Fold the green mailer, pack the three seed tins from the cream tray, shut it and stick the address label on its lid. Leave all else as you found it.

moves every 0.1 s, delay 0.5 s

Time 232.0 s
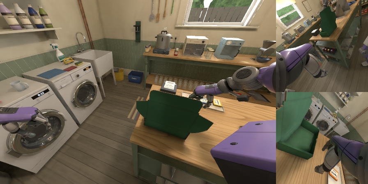C538 R573593348504600508413499549042t515508624i515586625m506543575r490540566e613508275 L397588290511599500423508437022t515479624i515427625m507457574r490460566e389566211 E471538

hold
hold
hold
hold
R497503527500502500500t500501500i500499500e496520513
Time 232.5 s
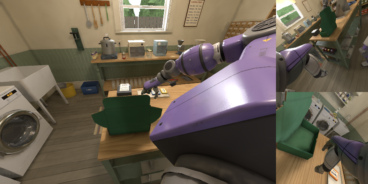C536 R516594367500600509400499508042t515508624i515586625m506543575r490540566e584508318 L381589241510599505456508411022t515479624i515427625m507457574r490460566e407566166 E446536

R495505555499503500500t500505500i500494500m500500499r500500499
R494508565499505499500t500501500i500499500r501500500
R494510565501507499500r501500500
R494511563501507500500t500499500i500502500r500500501
R496515559501506500500m500500501r499500500
R497532547501505500500
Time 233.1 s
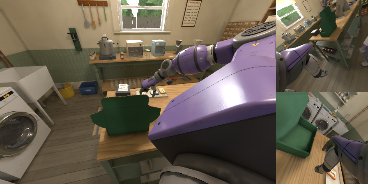C535 R515595376500600509400499509041t515508624i515586625m506543575r490540566e582512321 L381589240510599505456508410022t515479624i515427625m507457574r490460566e407566166 E446536

R497546531501504499500
R498533516
R499512505
hold
hold
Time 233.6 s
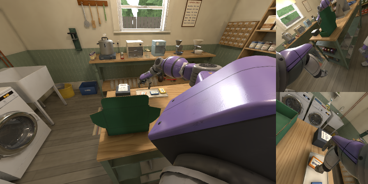C536 R512602409501600508402499520039t515509624i515584625m506543574r490540566e567542335 L381589240510599505456508410022t515479624i515427625m507457574r490460566e407566165 E446536

hold
hold
R500508501500499500500
R499515502500498500500
R498518501
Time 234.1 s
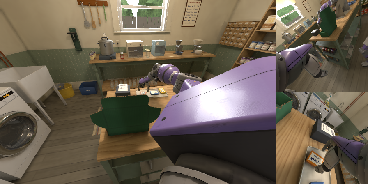C536 R511613414502600508403500522039t515509624i515584625m506543575r490540566e553554339 L381589240510599505456508410022t515479624i515427625m507457574r490460566e407566165 E446536

R500515501
R501515500
R500514500
R500508500
hold
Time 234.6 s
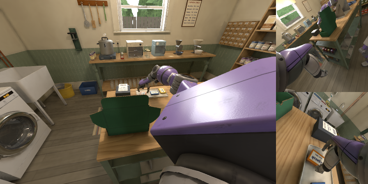C536 R511617415502600508402500521039t515509624i515584625m506543575r490540566e551556339 L381589240510599505456508410022t515479624i515427625m507457574r490460566e407566165 E446536

R500501500
hold
Rt500503500i500497500
Rt500505500i500495500
Ri500495500
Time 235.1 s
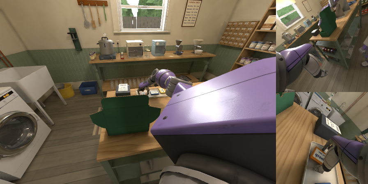C536 R511624415502600509402500521039t515509624i515584625m506543575r490540566e546559339 L381589240510599505456508410022t515479624i515427625m507457574r490460566e407566165 E446536

Rt500504500i500495500
Rt500504500i500495500
Ri500495500
Rt500504500i500495500
Ri501496500m500500499
Rt501510499i501490499m500500497r500500497
Rt501516497i502483497
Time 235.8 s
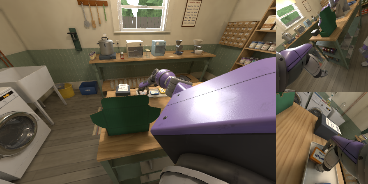C536 R511623415502600509402500521032t515514624i515580625m506543575r490540566e546559339 L381589240510599505456508410022t515479624i515427625m507457574r490460566e407566165 E446536

Rt501517497i502482497m500500497
Rt501518497i502481497m500500497r500500497
Rm500500497
Rm500500497r500500497
Rm500500497r500501497
R501497500
R501476500m500500497r500501497
R499453497
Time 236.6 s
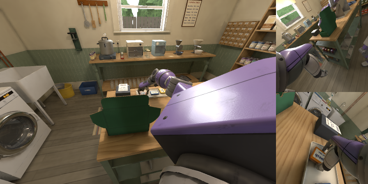C536 R511623415502600509402500521029t515516624i515578625m506543570r490540562e546559339 L381589240510599505456508410022t515479624i515427625m507457574r490460566e407566165 E446536

R496448485500498500500m500500497r500501498
R492457470500495501500
R488470457500491501500
R485484448499488500500m500501499r500501499
R483492443498486500500
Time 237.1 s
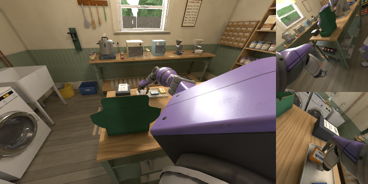C536 R511616415502600509402500521029t515516624i515578625m506544566r490541558e549557339 L381589240510599504456508410022t515479624i515427625m507457574r490460566e407566165 E446536

R483496442498485501500e515465490 Le500500500
R484497443499485501500
R484496443499486501500
R485499445499490501500
R484503446499493501500
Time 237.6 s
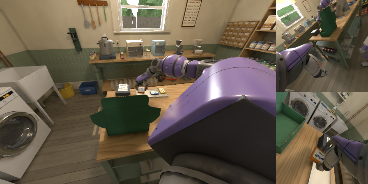C536 R505599394501600510400501506029t515516624i515578625m506544563r490543556e570538334 L381589240510599505456508410022t515479624i515427625m507457574r490460566e407566165 E446536

R486517454
R489534464500498500500
R494547481
R498551493
R500537499
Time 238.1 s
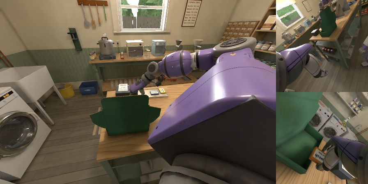C536 R496598363499600509402500483030t515516624i515578625m506544563r490543556e576521329 L381589240510599505456508410022t515479624i515427625m507457574r490460566e407566165 E446536

R500518500
R500510500
R500508500
R500505501
hold
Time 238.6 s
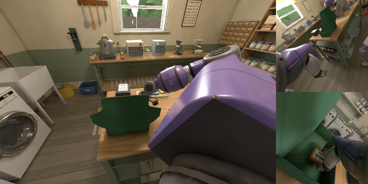C536 R493619349499600508402500480030t515516624i515578625m506544563r490543556e574528331 L381589240510599504456508410022t515479624i515427625m507457574r490460566e407566165 E446536

hold
hold
Rt501509499i501491499
Rt500499500i500499500
Ri500501500
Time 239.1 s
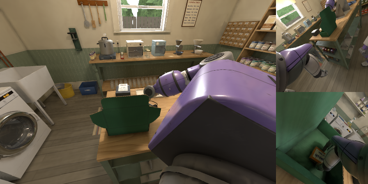C536 R493624350499600509402500480030t515516624i515578625m506544563r490543556e573533332 L381589240510599505456508410022t515479624i515427625m507457574r490460566e407566165 E446536

Rt500499500i500502500
Rt500499500i500502500
Rt500498500i500503500
Rt500494500i500505500m500499504r500499504
Rt500495500m500500506r500499505
Rm500500506r500499505
Rm500500506r500499505
Rm500500505r500499505
Rm500500504r500499504
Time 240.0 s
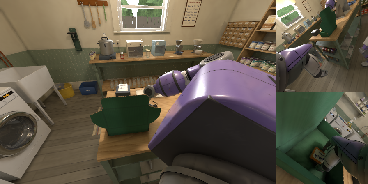C536 R493623350499600509402500480035t515513624i515581625m506544563r490543556e573533332 L381589240510599505456508410022t515479624i515427625m507457574r490460566e407566165 E446536

R500486500
R500461500r500499501
R503446504m500500501
R507444510499502500500
R514459523499507500500
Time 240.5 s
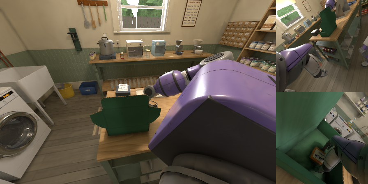C536 R493623350499600509402500480041t515508624i515585625m506544573r490541565e573533332 L381589240510599505456508410022t515479624i515427625m507457574r490460566e407566165 E446536

R524480539500513500500
R529496545500519500500
R528501544500526500500
R525501540500530500500e495485498
R523502537500531500500e490480500
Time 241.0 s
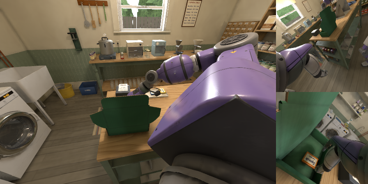C536 R495601354499600509401500483041t515508624i515585625m506544574r490540566e576519328 L381589240510599505456508410022t515479624i515427625m507457574r490460566e407566165 E446536

R522502536501531500500
R521502535501531500500
R522503534500531499500
R522502535500531499500
R521502536501531500500
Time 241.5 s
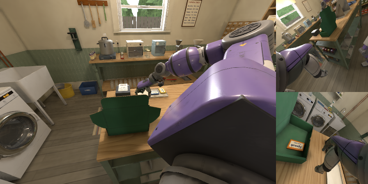C536 R509598376502600508404500527041t515508624i515585625m506544574r490540566e578513324 L381589240510599505456508410022t515479624i515427625m507457574r490460566e407566165 E446536

R522503538501532500500
R524505540501530499500
R527509544501528499500
R525520541501523500500e479532520
R520536533501516500500e489545520
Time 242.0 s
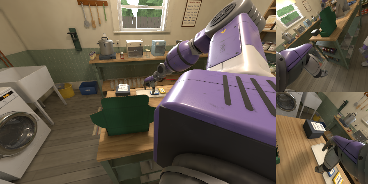C536 R523599398507600504440501580041t515508624i515585625m506544574r490540566e559500330 L381589240510599504456508410022t515479624i515427625m507457574r490460566e407566165 E446536

R515536521501510499500e493539514
R508520508e495519506
R501504501501501500500
hold
hold
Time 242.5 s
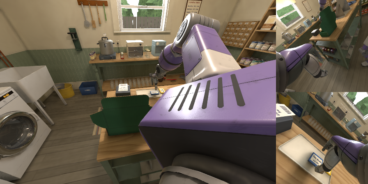C536 R534606418508600501480500598041t515508624i515585625m506544574r490540566e546506337 L381589240510599505456508410022t515479624i515427625m507457574r490460566e407566165 E446536

R500509500
R500516500
R500517500
R500515500
R500515500
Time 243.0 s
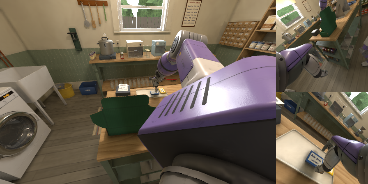C536 R537613421509600501487500599041t515508624i515585625m506544574r490540566e544517341 L381589240510599505456508410022t515479624i515427625m507457574r490460566e407566165 E446536

R500514500
R500508500
hold
hold
Rt500504500i500495500
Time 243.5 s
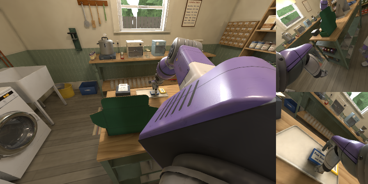C536 R537621421509600501487500599041t515508624i515585625m506544574r490540566e542522342 L381589240510599505456508410022t515479624i515427625m507457574r490460566e407566165 E446536

hold
hold
Rt500504500i500495500
Ri500495500
Rt501504500i501495500
Rt501504500i501495500
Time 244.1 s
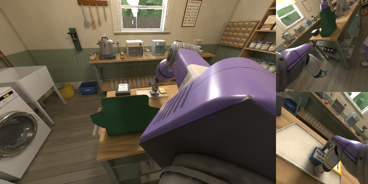C536 R537623421509600501487500599041t515508624i515585625m506544574r490540566e542525343 L381589240510599505456508410022t515479624i515427625m507457574r490460566e407566165 E446536

Ri501495500
Rt500502500i500497500
Rt500509499i501491499m500500498r500501498
Rt501516498i502484498m500500497r500500497
Rt501518497i502482497m500500497
Rt501518497i502481496m500500497r500500497
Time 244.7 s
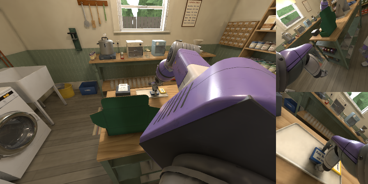C536 R537623421509600502487500599032t515514624i515578625m506544574r490540566e542525343 L381589240510599505456508410022t515479624i515427625m507457574r490460566e407566165 E446536

Rm500500497r500500497
Rm500500497
Rm500500497r500501497
hold
R500487499m500500497r500501497
R499461498499499500500
R492446490500494500500i502482497m500500497r500501498
R484452474500487500500
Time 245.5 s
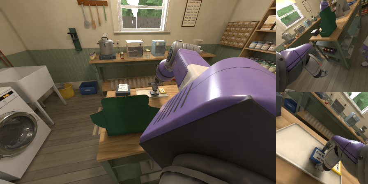C536 R537623421509600502487500599030t515515624i515577625m506544569r490540560e542525343 L381589240510599505456508410022t515479624i515427625m507457574r490460566e407566165 E446536

R478465463500479500500
R476480459499473499500m500501498r500501499
R476490460499469500500e548496481
R478496464499468500500e557515483
R478498466499467500500e556528484
